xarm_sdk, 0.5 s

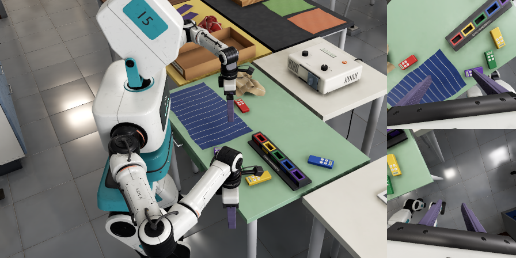R 361 -279 912, 0 0 -100, 0 -100 0, 62. L 362 281 911, 0 0 -100, 0 -100 0, 128. Base. Camera 385 -1109 1999, -10 75 -65, 99 6 -9
right.set_servo_cartesian([361.4, -278.8, 912.5, -179.9, -0.1, 0.0])
right.set_gripper_position(414)
left.set_servo_cartesian([361.6, 281.4, 911.4, 180.0, 0.0, 0.0])
left.set_gripper_position(850)
base.move(0.0, 0.0, 0.0)

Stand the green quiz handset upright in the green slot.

right.set_servo_cartesian([361.3, -278.8, 912.4, -179.8, -0.1, 0.0])
left.set_servo_cartesian([371.5, 197.5, 868.1, 178.2, 15.7, 4.4])
left.set_gripper_position(584)
base.move(0.6, -0.1, 0.0)
